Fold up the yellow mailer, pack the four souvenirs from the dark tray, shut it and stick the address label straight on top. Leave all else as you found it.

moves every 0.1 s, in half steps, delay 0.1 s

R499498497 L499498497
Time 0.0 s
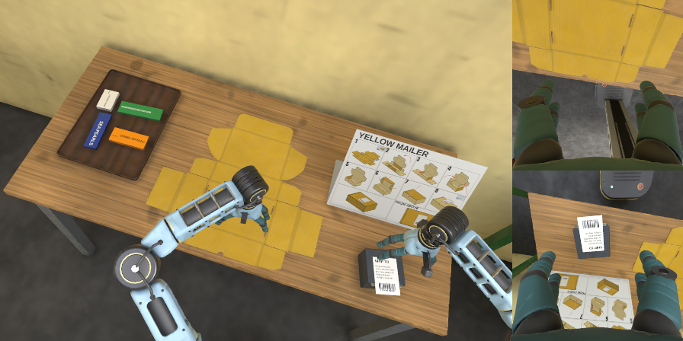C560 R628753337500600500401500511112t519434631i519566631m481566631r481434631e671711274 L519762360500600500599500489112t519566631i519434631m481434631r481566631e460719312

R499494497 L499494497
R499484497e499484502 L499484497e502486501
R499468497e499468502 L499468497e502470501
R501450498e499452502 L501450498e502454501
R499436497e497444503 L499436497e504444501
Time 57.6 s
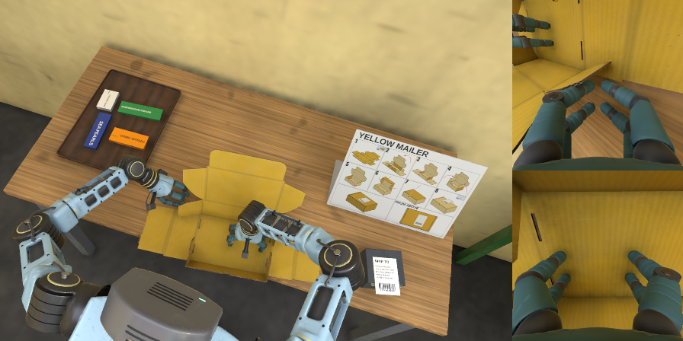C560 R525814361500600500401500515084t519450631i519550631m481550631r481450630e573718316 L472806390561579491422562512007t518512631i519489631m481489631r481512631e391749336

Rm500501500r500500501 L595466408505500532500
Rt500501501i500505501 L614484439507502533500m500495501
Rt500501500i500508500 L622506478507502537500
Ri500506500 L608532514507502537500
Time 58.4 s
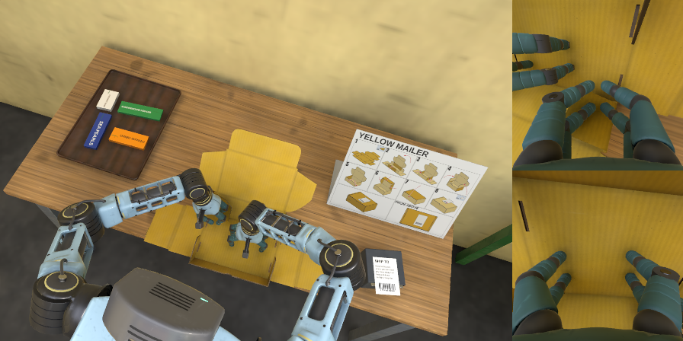C560 R526814361500600500401500515081t519450631i519547631m481550631r481451631e573718317 L500807379528596495405529515007t518512631i519488631m481490630r481512631e417750347

Ri500508499
Ri500508499r500497500 Lm500498501
Ri500509499 L496498499501500498500
L478480485498500489500
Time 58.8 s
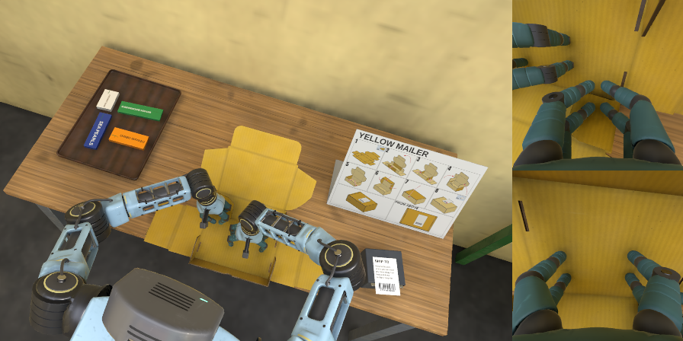C560 R526814361500600500401500515084t519450631i519550631m481550631r481451631e572718317 L501808380526597496405526515007t518512631i519488631m481489631r481512631e419750347

Ri500499500m500501500r500498500 L452462473496500477500
Ri500496500 L417456470493500467500
Ri500495500 L396462480493500463500
Rt499501501 L396478503494500466500
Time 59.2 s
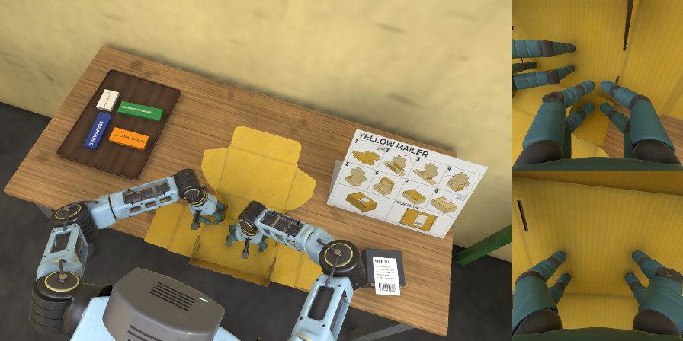C560 R526814361500600501401500515088t519450631i519554631m481550631r481450631e572718317 L495803377535593495408535514007t518512631i519488631m481488631r481512631e408750344

Ri500497501 L412492524496500473500m500501500
L431492529496500483500
L448486523
Rm500502501r500501500 L468484511
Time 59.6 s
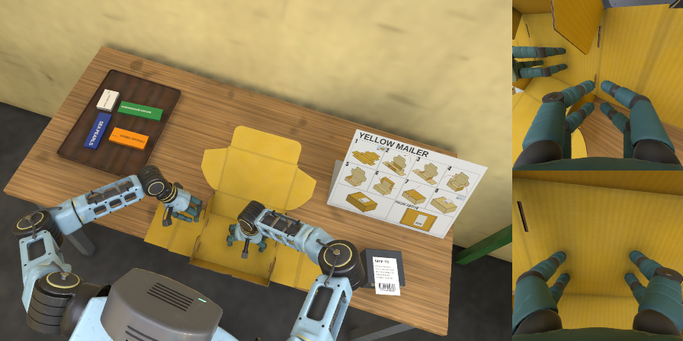C560 R526814361500600500401500516086t518449631i519551631m481549631r481449631e572718317 L480800378550586493415551513007t518512631i519488631m481488632r481512631e391748338

hold
hold
Ri500498500
Ri500498500
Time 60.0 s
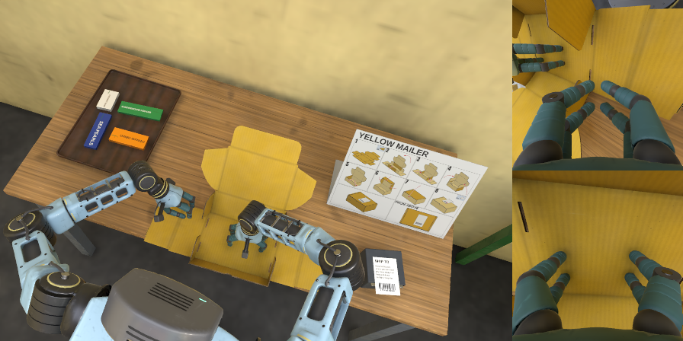C560 R526814361500600500401500516085t518450631i519551631m481550631r481449631e572718317 L476798380551586492415552513007t518512631i519488631m481488632r481512631e388746337

Ri500498500
R494508493500500500500t500502500i500498500 L482498502501498492500t500511500i500489500m500489500r500511500
R483508489500502500500m500502500 L450494507500492477500t500521500i500479500m500478500r500521500
R470508484 L418492513499486463500i500480500r500520500
R458508480498504499500 L395488516500482455500m500486499e414458435
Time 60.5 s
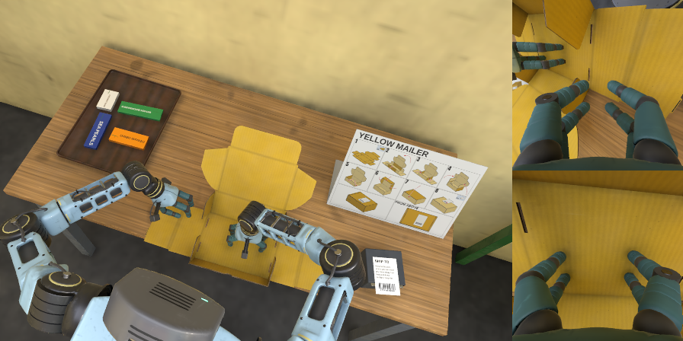C560 R525814361500600501401500516084t518449631i519549631m481549631r481450631e572718317 L473798380557582493419557511033t518525632i519476632m481476632r481523632e385745335

R455508477i500501500 L385488520500480451500e421454433
R455508477498504499500m500503500 L383488521500480449500
R457508477498504499500 L388488524502480449500
R459508478498504499500i500502500m500504499 L395490522501480453500
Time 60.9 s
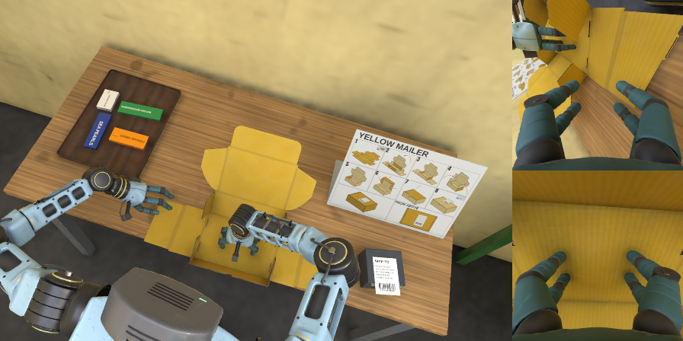C560 R518814358500600500402500519082t518449631i519548631m481549631r481449631e570718318 L455796383577564500436577503050t518533632i519467631m481467631r481533631e372738324

R465508480t501503500i500503500 L418490518502484462500
R478508485500502500500 L450494509
R488508491i500504500m500501500
Rt501502501m500498501
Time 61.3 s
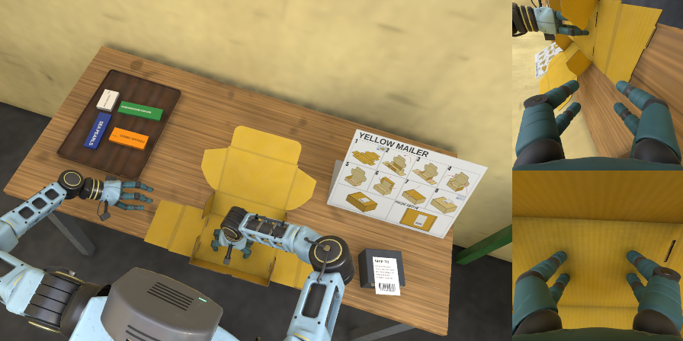C560 R513814356500600500402500520081t519450631i519548631m481552631r481449631e567718319 L442794386588547507452588499050t518533632i519467631m481467631r481533631e368737317

Ri500505501
Rm500498500r500502500
R498506493i500505500m500499500
R500498483501506498500t500503501i500506500
R501490468501510498500r500500501
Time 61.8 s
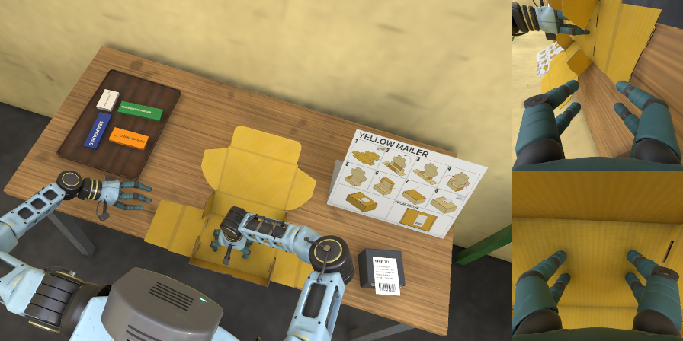C560 R513814356500600500402499520082t519450631i519548632m481550631r481450631e567718319 L442794386588547508453588499050t518533632i519467631m481467631r481533631e368737317

R502488451i500504499 L501498498
R504490439t500500499i500500499e523484490
R502496439500504500500t500498499i500497500e518486492
R497498445i500497500r500500499e510490495
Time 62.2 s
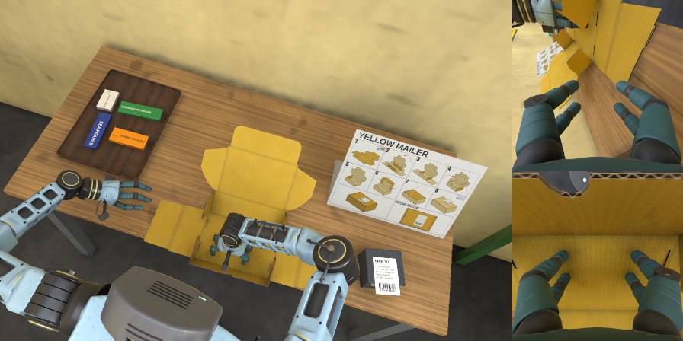C560 R513812350500600501403500524085t519453632i519553631m481550631r481450632e570717318 L442794386588547508453588499050t518533632i519467631m481467631r481533631e368737317

R494500453497506501500t500498500e505494498
R492500459e505496498
R492500459500506500500i500499500
R495500462500506500500 L499500491501498498500
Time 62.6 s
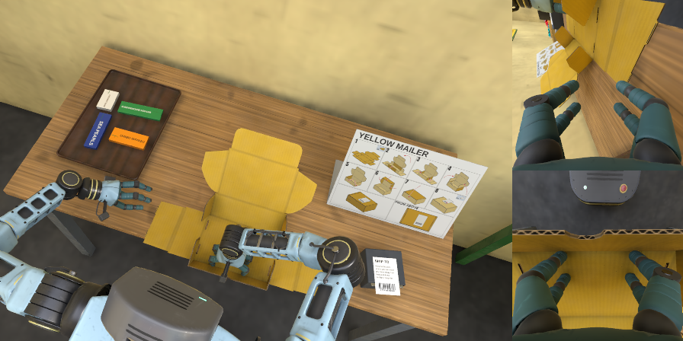C560 R513812342500600500404500526084t519450631i519551631m481550631r481450631e572715317 L442794386588547508453588499050t518533632i519467631m481467631r481533631e368737317

R509494482 L488510465502492490500
R526490506 L475522432501484481500e477496442
R540488524 L462536398501476470500e475516396
R547490533 L452546374500472466500e491548351
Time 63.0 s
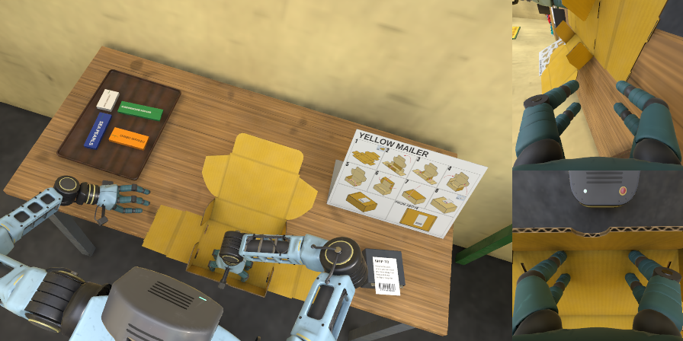C560 R513812339500600500404500529084t519450631i519550631m481550631r481450631e573714316 L441795382590543511457590498050t518533632i519467631m481467631r481533631e366736313

R554494538 L443556363501476470500e513570325
R556496539 L442566360502482479500e540578323
R553502535 L454582373e554572360
R545506532 L474598394
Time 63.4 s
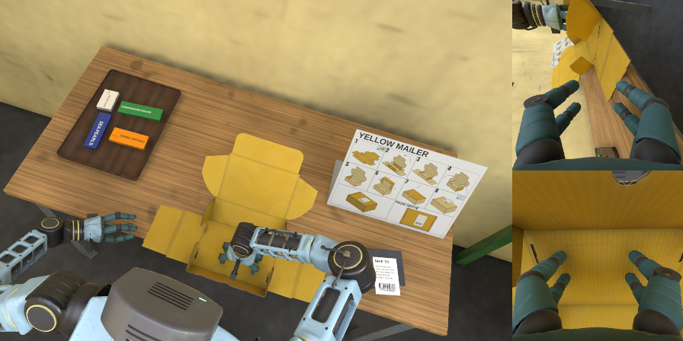C560 R521810345500600500404500529084t519450631i519550631m481550631r481450631e577713314 L433803362593528523473596494050t518533632i519467631m481467631r481533631e366744288

R537512527 L495612430
R527516519 L511618459498500499500
R517520511 L520612482
R509520504 L521596489
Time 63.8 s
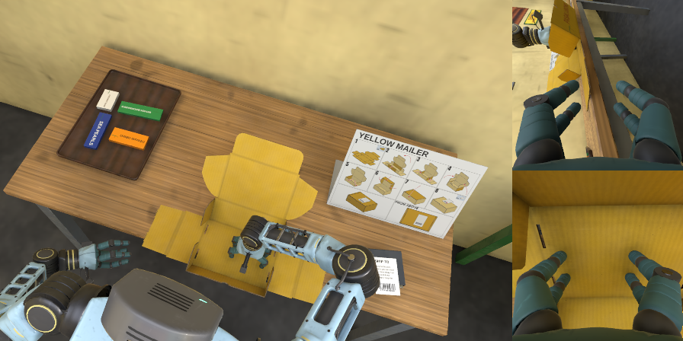C560 R528812350500600500404500529084t519450631i519550631m481550631r481450631e579714313 L430820349593525526476597494050t518533632i519467631m481467631r481533631e376755278

R503516499 L516564493
hold
hold
hold
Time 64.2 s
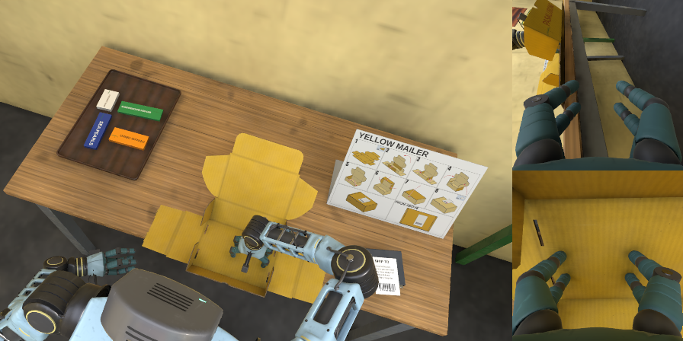C560 R529814350500600500404500529084t519450631i519550631m481550631r481450631e579715313 L433833347594525525476597494050t518533632i519467631m481467631r481533631e383763281

Rt499500500
Rt499501500
L516498502e499498504
L544498508e505504504
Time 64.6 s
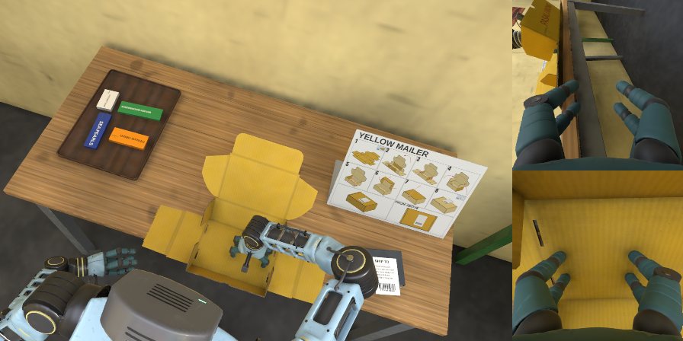C560 R528814350500600500404500529084t519450631i519550631m481550631r481450631e579715313 L433833347593526525475597493050t518533632i519467631m481467631r481533631e383763282

L561484513e502500501
L559458514499502502500
R503510499 L543426510500504504500
Rr500500501 L529400503500508506500
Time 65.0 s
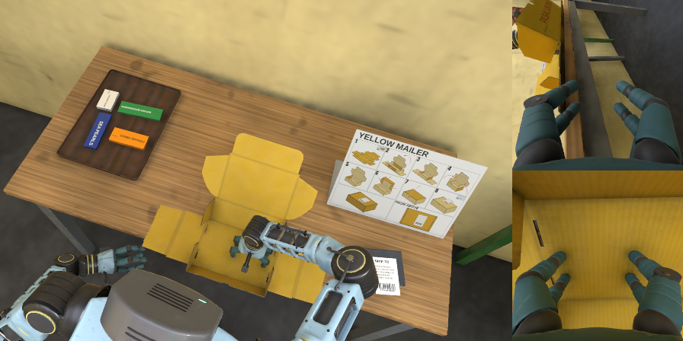C560 R529814350500600500404500529084t518450631i519550631m481550631r481450631e579715313 L441830350593526525475597493050t518533632i519467631m481467631r481533631e383763282

L527384497499518508500e432430504
L532378495499530515500e423418533
R503512499 L541380494498542523500e422406569
Ri500500501 L548386493498552533500e429394606
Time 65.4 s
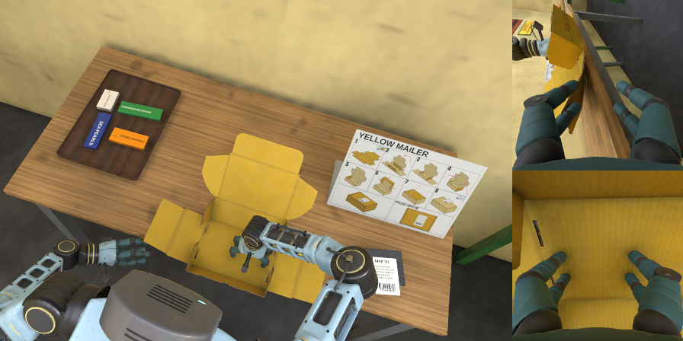C560 R528814350500600500404500529084t518450631i519550631m481550631r481450631e579715313 L445812349593533515468594495050t518533632i519467631m481468631r481533631e373753281

L560394489500556545500e443380637
L574400486503554553500e467380654
R503514499t500502501 L586410477507546560500e495422635
Rt501502501 L592424473512536564500m500498501e527506596
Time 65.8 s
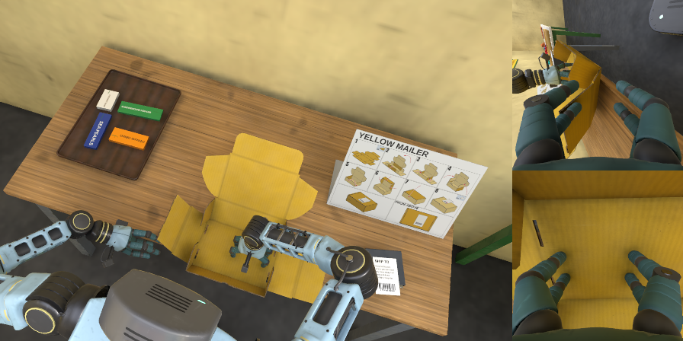C560 R528814350500600500404500529084t518450631i519550631m481550631r481450631e579715313 L455795347582555488445583508050t518533632i519467631m481468631r481533631e362735301

L593440476517524562500e558578572
L593456480518512554500e583616564
L582470487517504541500e586602561
L554482493
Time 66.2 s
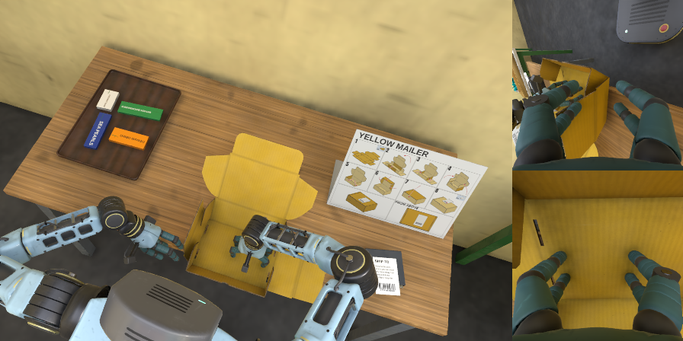C560 R528814351500600500404500529084t519450631i519550631m481550631r481450631e579715313 L469787342557580482423560523050t518533632i519467631m481468631r481533631e369740315

L515494501504498506500m500497500
L466506511496498488500
L428520520488500470500
Rt500501500 L401536529484502453500
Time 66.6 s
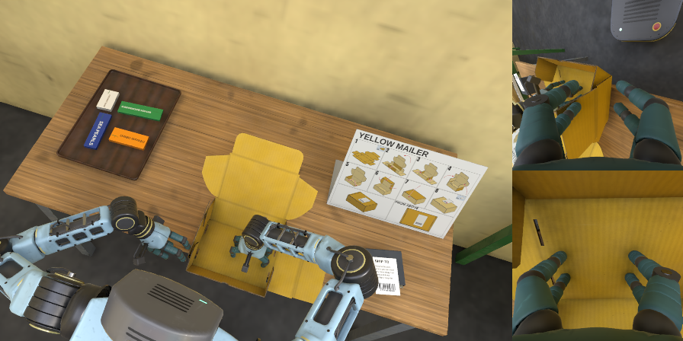C560 R529814351500600500404500529084t519450631i519550631m481550631r481450631e579715313 L471786343555582484421557523050t518533632i519467631m481467631r481533631e374746319

L392552536484500442500e441420441
L392568542485498443500
Rm500501500 L401578539486496447500
Rr500501500 L420578529487496454500m500501500
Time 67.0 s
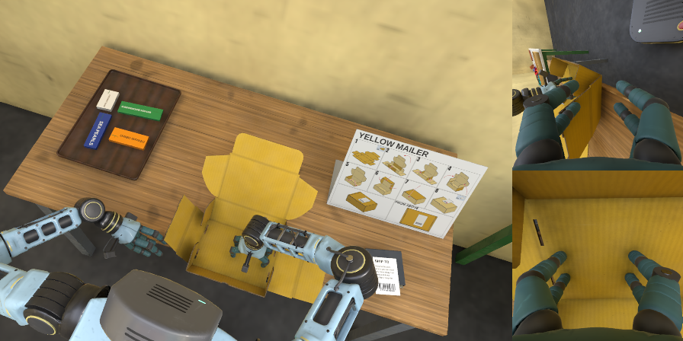C560 R529814351500600500404500529084t519450631i519550631m481550631r481450631e579715313 L454794348576560476442580517050t518533632i519467631m481466631r481533631e364733310

R503496497 L447566520490498464500
R504458500 L478542519
R504410501i500499500e518448487 L498520521497500490500
R503364503e522422481 L507506522
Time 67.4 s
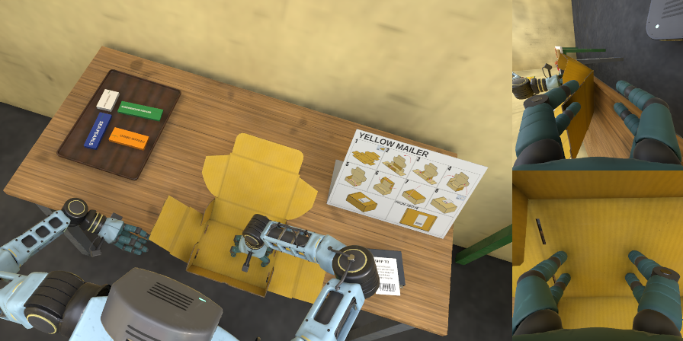C560 R529811351500600500404500529083t519451631i519550632m481550631r481450631e579715312 L446803352586543474459590512050t518533632i519467631m481466631r481533631e368745304

R504350500496508509500t500499500m500499500 L508502523501500498500
R512364496486524527500 L508502523
R520396497473544548500i500501500 L509502527
R527436496465560564500 L511502528
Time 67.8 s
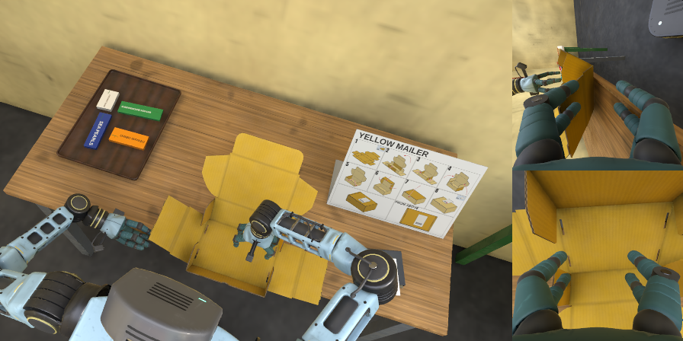C560 R530789351493600497407494536083t519450631i519549631m481550631r481450631e585703307 L446804356587542474460591512050t518533632i519467631m481466631r481533631e371749306

R531468492461570575500 L511502528500498500500
R531484491459574579500e558558422 L509502527
R530490488458576580500e549562422 L508500524e517512522
R530492488460576581500e541562421 L508500524501500498500e519510522
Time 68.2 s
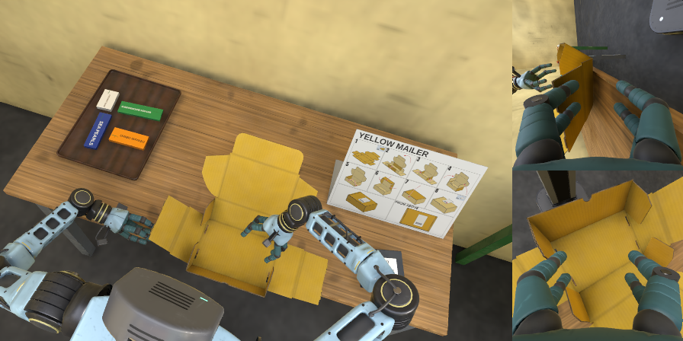C560 R533782350452586487434474571084t519450631i519550631m481550631r481450631e596709296 L448805361587542474460591512050t518533632i519467631m481466631r481533631e373752309

R530494488460578581500e534564417 L507500526
R530496488460578581500e527570412 L509502527499500497500
R529496485458578580500e520574409 L509502527
R527496485458576580500e511580404 L508502524
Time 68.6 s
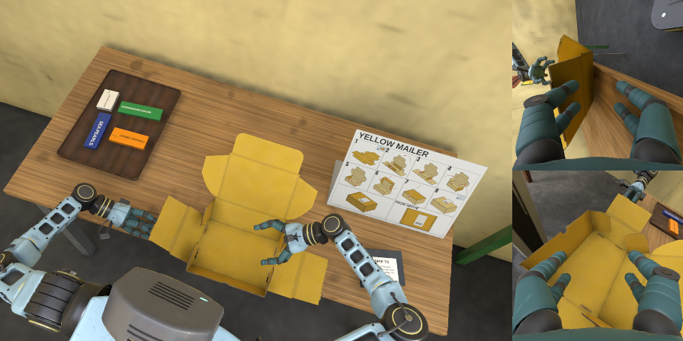C560 R537781349416554500483475595084t519450631i519550631m481550631r481450631e602719283 L449805366588540474461591512050t518533632i519467631m481466631r481533631e376753312

R525504484464570572500e503574409 L508502524
R520522488471556558500e493568429 L506502524
R514532491481538538500e488558453 L505502521
R508526495490520522500
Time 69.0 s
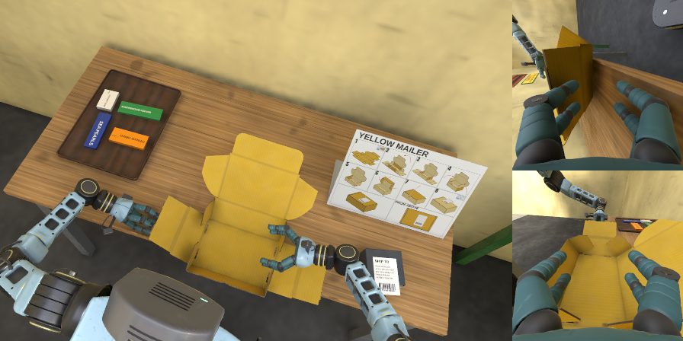C560 R540781347406523525525496597084t519450631i519550631m481550631r481450631e603731268 L450805370588540474462592511050t518533632i519467631m481466631r481533631e380755316

R503514497 L502500507
hold
hold
hold
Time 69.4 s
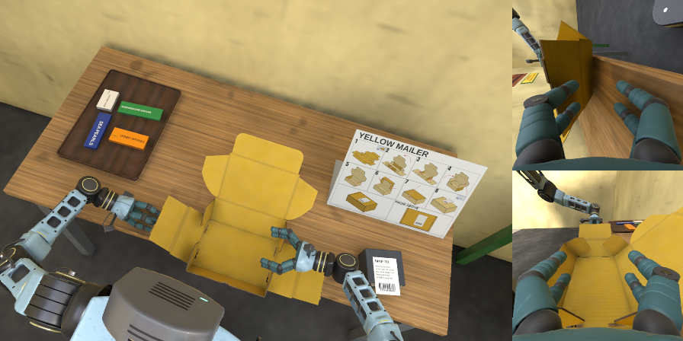C560 R541784347406518530530501595084t519450631i519550631m481550631r481450631e602736265 L451805371588540474461592511050t518533632i519467631m481466631r481533631e381756317

hold
hold
hold
L496500499501500498500
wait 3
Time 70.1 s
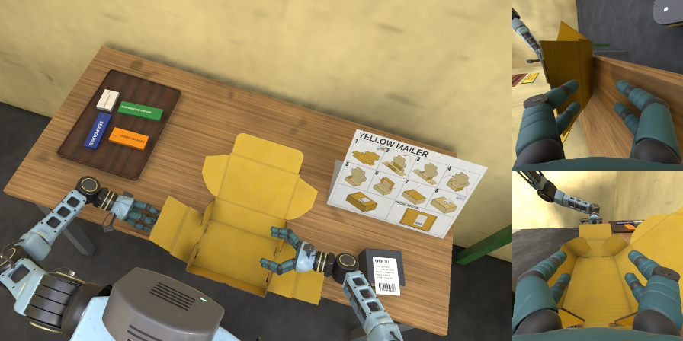C560 R541784347406518530530501595084t519450631i519550631m481550631r481450631e602736265 L450805371588540474462592511050t518533632i519467631m481466631r481533631e381756317

L501498498
hold
Rt500498500i500502500m500502500r500498500
Rt500487498i500513498m500513498r500487498
Rt500472492i500529492m500529492r500471492
Rt500464486i500538485m500539485r500461485
Rt500468484i500534483m500534483r500466483
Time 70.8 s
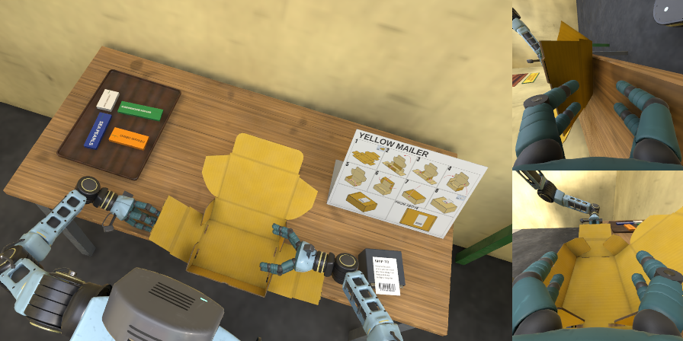C560 R541784347406518530530501595112t519431628i519567629m481566628r481434628e602736265 L451805371588540474462592511050t518533632i519467631m481466631r481533631e381756317

Rt500481487
Rm500510492r500490492
hold
Rt500498498
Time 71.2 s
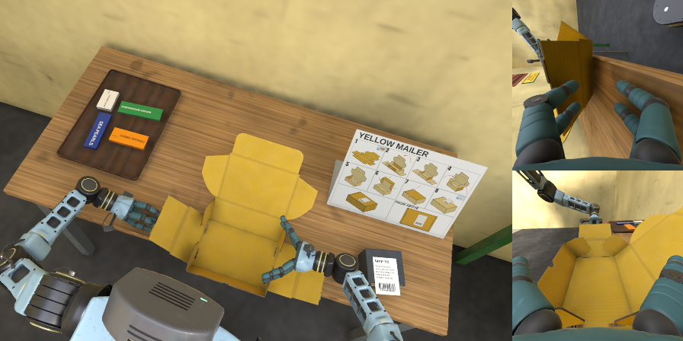C560 R541784347406518530530501595112t519409615i519594614m481593614r481407614e602736265 L451805371588540474462592511050t518533632i519467631m481466631r481533631e381756317

R501506498
R503518499
R503530499e487530501
R503536499
R501532498 L508488497502500507500
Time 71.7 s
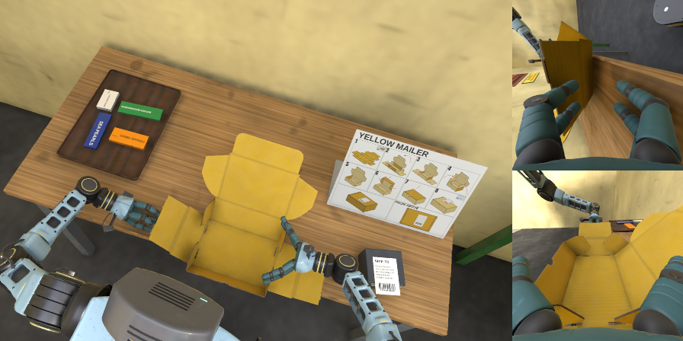C560 R541786347406517530530501595112t519408615i519594613m481594613r481405613e601737266 L450805371588540474462592511050t518533632i519467631m481466631r481533631e381756317

L524462492505500519500
L544438485509500531500
R500508496 L564422479513500539500
L578422474513500544500
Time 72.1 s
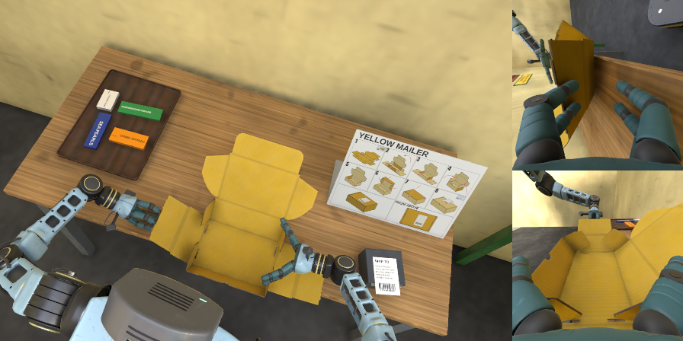C560 R541789347406518530530499595112t519408615i519594613m481595612r481405613e600740266 L453801371584548475454588513050t518533632i519467631m481466631r481533631e378753317

L588428472514500546500
Rm500499501 L590436472516500549500
L588448472516500547500
L572462479515498540500
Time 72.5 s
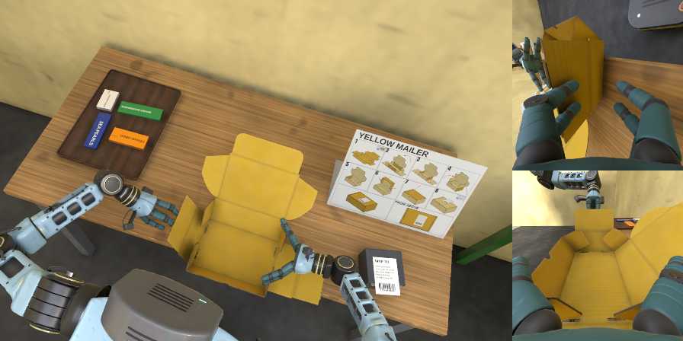C560 R541789347406518530530499595112t519408615i519594613m481595612r481405613e600740266 L466790367569570479433572520050t518533632i519467631m481467631r481533631e376747323

L546478486510498525500
hold
hold
hold
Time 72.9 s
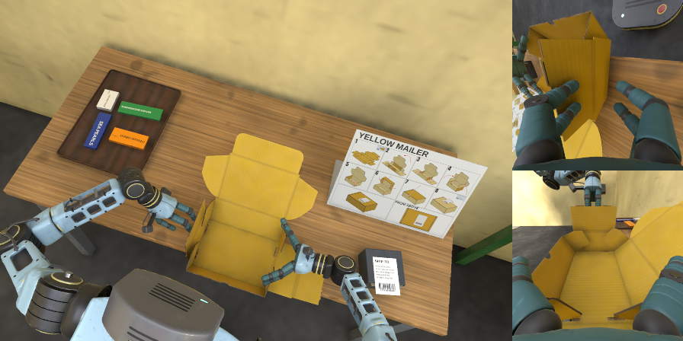C560 R541789347406519530530499595112t519408615i519594613m481595612r481405613e600740265 L475786364555582484421557523049t518533632i519467631m481467631r481533631e382748329

Rm500498502
Rr500501500
hold
L502498501
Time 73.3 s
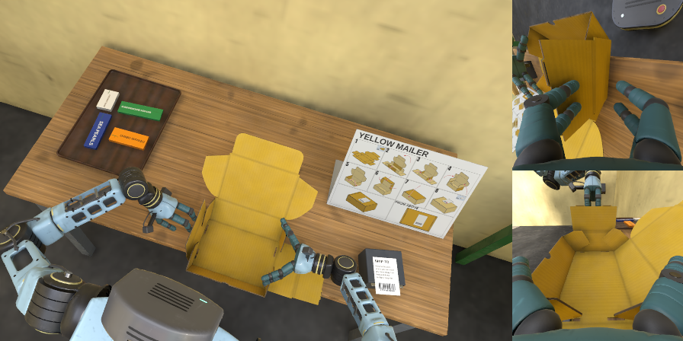C560 R541789347406519530530499595112t519408615i519594613m481595612r481407614e600740265 L475786364555582484421557523049t518533632i519467631m481467631r481533631e383748330

Rr500498498
Rm500497502r500496496 Li500499500
Rr500495495 L503500499
R499506497m500497502r500495495
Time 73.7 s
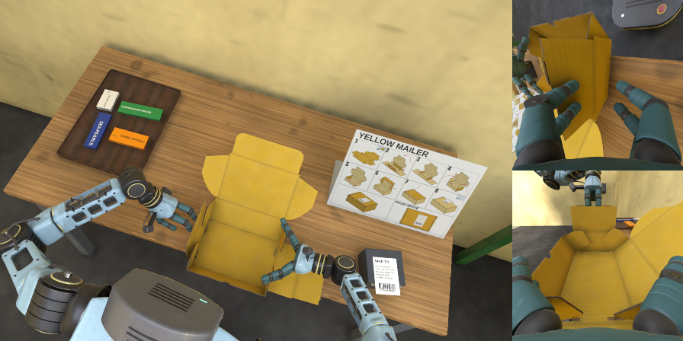C560 R541789347406519530530499595112t519408615i519594613m481593614r481409616e600740265 L476785364555582484421557523049t518533632i519467631m481467631r481533631e383748330

Rr500494494
Rm500502498r500493493
Rt500504503i500495504m500494504r500503502
R501508496t500513508i500487508m500487508r500512508
R502508494t500513508m500487508r500513508
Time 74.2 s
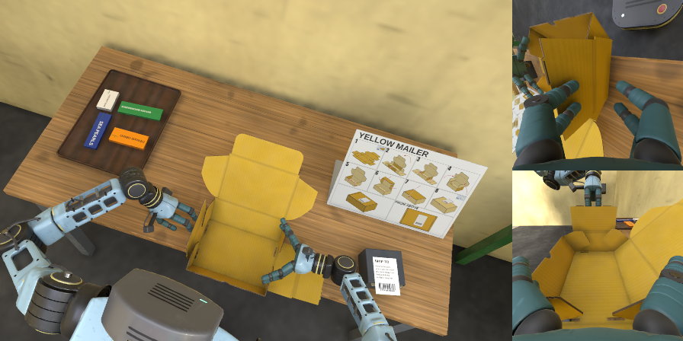C560 R541789347406519530530499595112t519408615i519594614m481590616r481409616e600740265 L476785364555582484421557523049t518533632i519467631m481467631r481533631e383748330

R505510491t500512508i500490505m500487508r500513508e494512493
R505510491t500511507i500489506m500488507r500510506e493516491
R505512491t500512507i500489507m500489507r500513508
R505512491t500513506i500488508m500487508r500512507 Li500498500
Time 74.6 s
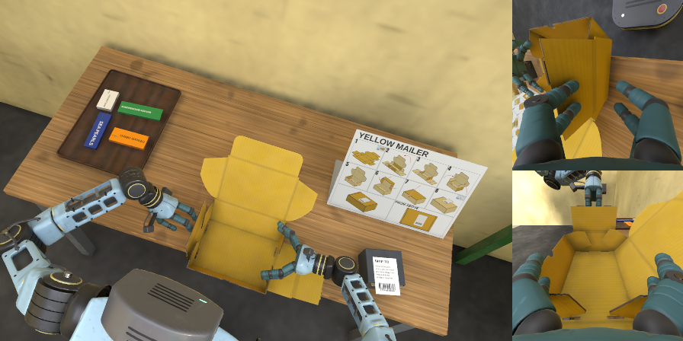C560 R542789347406518530530498595112t519423625i519580622m481579623r481423624e600741264 L476785364555582484421557523050t518533632i519467631m481467631r481533631e383748330

R505514491t500512504i500490507m500488507r500512505
R505514491t500510502i500489505m500488505r500512503e494514493 L500500500
R504514491t500513500i500487502m500487502r500511501e492516493
Rt500512500i500487501m500489501r500513500e490518492
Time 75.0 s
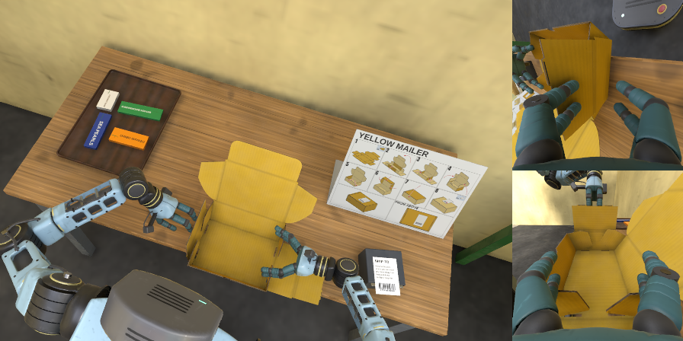C560 R543790346406518530530498595112t519438631i519568630m481567630r481436631e600742263 L476785364555582484421557523050t518533632i519467631m481467631r481533631e383748330

R500510494t500511500i500489500m500488500r500511500
Rt500512500i500489500m500488500r500511500
R497508492t500512500i500489500m500488500r500511500e493514495
Rt500511500i500489500m500488500r500511500e491516495
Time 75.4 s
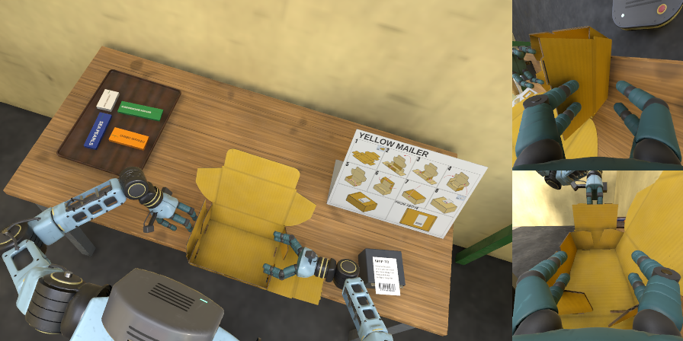C560 R543791345406518530530500595085t519453631i519553632m481553631r481450631e599743262 L476785364555582484421557523050t518533632i519467631m481467631r481533631e383748330

Rt500505500i500489500m500488500r500510500
R498506495t500504500i500489500m500490500r500504500
R498506495t500502500i500496500m500495500r500504500e491514495
R496506494i500496500m500496500e491516495 Li500499500
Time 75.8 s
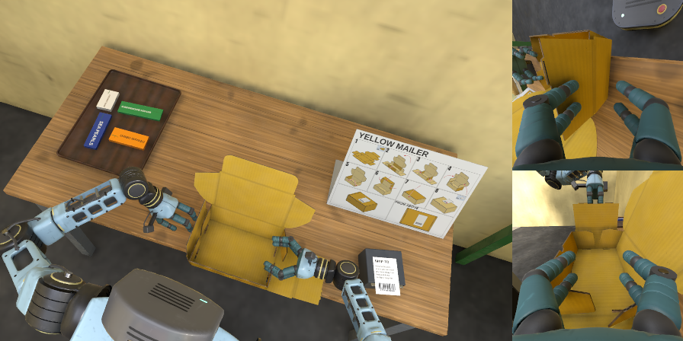C560 R543791344406518530530500595062t519462631i519541632m481540631r481462631e598745261 L476785364555582484421557523050t518533632i519467631m481467631r481533631e383748330

R496506494t500503500i500497500m500496500r500504500e490516494
R496506494t500507499i500491499m500490499r500509499e491514495
R498506495t500499500i500498500m500499500r500499500e491514495
R498506495t500498500m500502500e491514495
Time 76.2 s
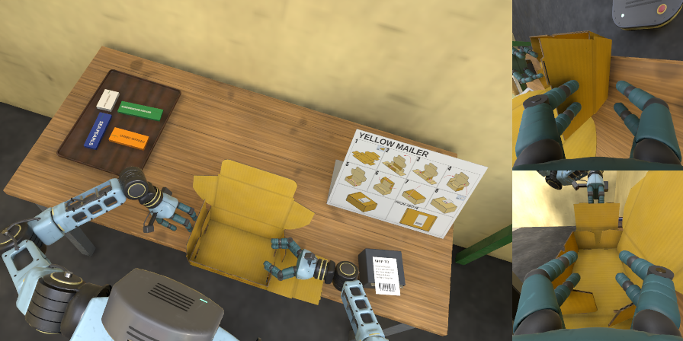C560 R543792344406518530530500595054t519466631i519536631m481534631r481467631e597747259 L476785364555582484421557523050t518533632i519467631m481467631r481533631e383748330

Rm500506500r500494500e494510498
Rr500494500 Li500500499
Rm500505501r500494500
R499506497r500494500
